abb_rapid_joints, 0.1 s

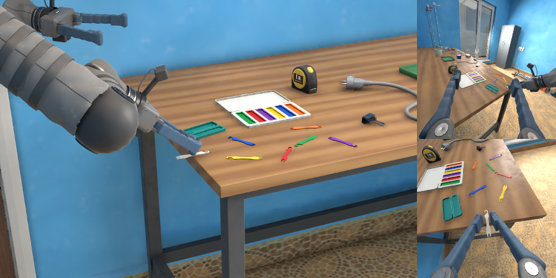R joints 43 40 -81 115 29 -99 -60, 550 -180 28, 75 -14 -65, -18 -98 0, 18. L joints -1 28 -3 119 -108 48 -64, 531 142 216, 64 -76 -7, -77 -64 -5, 124. Camera -122 -1354 618, 48 78 -39, 85 -53 -3
T_ROB_R: MoveAbsJ [43.4,40.5,-81.1,115.0,29.5,-98.5,-59.8], vmax, fine, tool0;
T_ROB_R: g_MoveTo 18.0;
T_ROB_L: MoveAbsJ [-1.4,27.9,-3.4,119.2,-108.2,48.3,-64.4], vmax, fine, tool0;
T_ROB_L: g_MoveTo 124.0;

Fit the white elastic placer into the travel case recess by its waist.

T_ROB_R: MoveAbsJ [43.2,40.5,-81.4,115.1,28.5,-98.5,-59.6], vmax, fine, tool0;
